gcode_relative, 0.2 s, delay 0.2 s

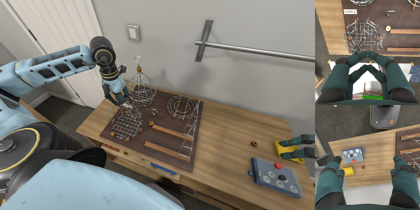R 386 -273 349, 0 0 -100, 0 100 0, 112, tips 19 -66 131, 19 66 131, -19 66 131, -19 -66 131. L 334 360 281, 0 4 -100, 17 -98 -4, 0, tips 19 6 130, 19 -7 130, -19 -5 130, -19 6 130. Base. Head 30 50. Camera 119 39 664, 56 32 -77, 50 -87 0

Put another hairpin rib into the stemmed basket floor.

T2 G91 G1 X-0.1 Y0.4 Z8.1
